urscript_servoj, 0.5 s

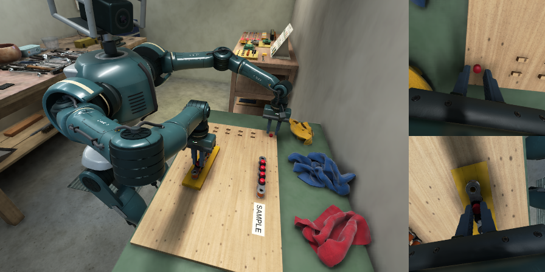R joints 101 32 -105 123 -87 77 5, 343 -84 929, 0 0 -100, -99 10 0, 15. L joints 94 24 -114 53 -73 76 -71, 611 234 895, 0 0 -100, -99 10 0, 26. Torso joints 383. Base. Camera 492 -609 1444, -19 78 -59, 97 24 1
servoj([1.7573, 0.5557, -1.8391, 2.1411, -1.5259, 1.3454, 0.0912]) # right
rq_move(221) # right
servoj([1.6489, 0.4264, -1.9829, 0.9195, -1.2780, 1.3192, -1.2333]) # left
rq_move(195) # left
set_torso([0.383])
set_base([0.000, 0.000, 0.0000])

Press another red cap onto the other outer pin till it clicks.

servoj([1.7774, 0.5612, -1.8157, 2.1449, -1.4949, 1.3652, 0.0861]) # right
rq_move(255) # right
servoj([1.6495, 0.4263, -1.9828, 0.9196, -1.2776, 1.3202, -1.2334]) # left
set_base([0.000, 0.000, 0.0001])
